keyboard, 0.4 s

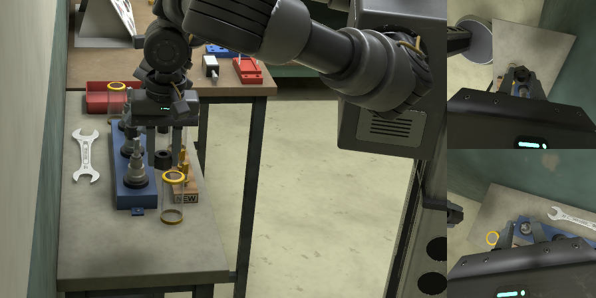R -122 617 1211, -46 79 -41, -67 0 75, 34. L -62 609 1069, 0 100 0, -99 0 -12, 29. Base. Camera 786, 3 48 88, 100 -7 0

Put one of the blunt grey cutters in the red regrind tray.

R> f38 s1 L> x29
